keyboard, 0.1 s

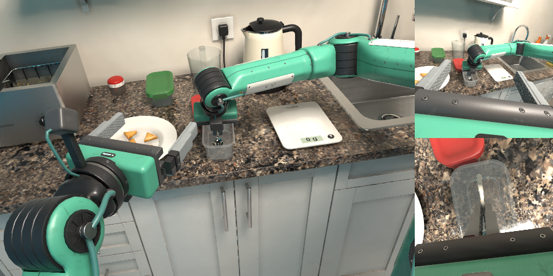R -23 574 803, 0 91 42, 100 0 -1, 6. L -106 280 413, 33 7 94, 94 1 -34, 110. Camera 1535, -5 60 80, 100 9 0

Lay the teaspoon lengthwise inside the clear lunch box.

R> f7
